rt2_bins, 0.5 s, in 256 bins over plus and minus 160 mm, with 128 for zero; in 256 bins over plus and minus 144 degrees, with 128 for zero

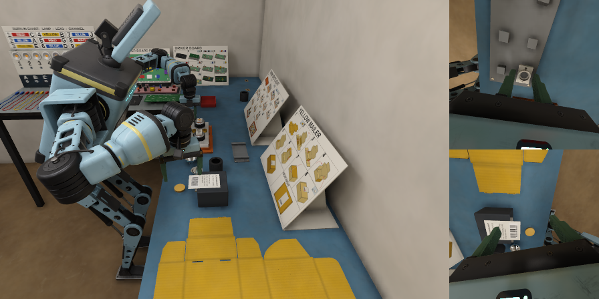R 398 -394 167, -1 -1 -100, -96 -27 1, 102. L 389 315 31, 1 0 -100, 100 -1 1, 35. Base. Camera 485 -1066 700, 6 83 -55, 100 -7 1

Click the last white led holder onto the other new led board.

0 128 128 128 128 128 128 19 128 128 123 128 128 128 255 128 128 128
